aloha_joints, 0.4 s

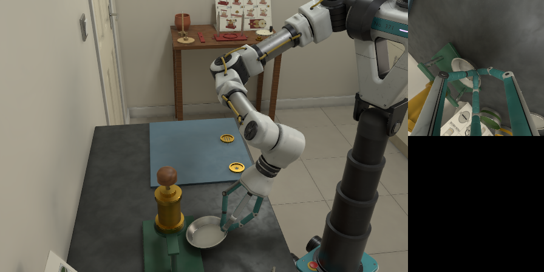R joints 63 22 -78 92 -143 94 153, 586 -40 67, 42 -22 -88, 0 97 -24, 0, tips 0 -5 198, 7 4 199, -5 2 199. Torso joints 494. Base. Camera 1084 532 831, -51 -68 -53, -80 60 0
[1.097, 0.380, -1.369, 1.606, -2.501, 1.635, 2.673, 0.00, 0.000, -0.005, 0.198, 0.007, 0.004, 0.199, -0.005, 0.002, 0.199, 0.494, 0.000, 0.000, 0.000]

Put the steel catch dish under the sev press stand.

[1.122, 0.385, -1.328, 1.368, -2.480, 1.473, 2.488, 0.04, 0.000, 0.006, 0.194, -0.009, -0.005, 0.192, 0.011, -0.006, 0.191, 0.494, 0.000, 0.000, 0.000]
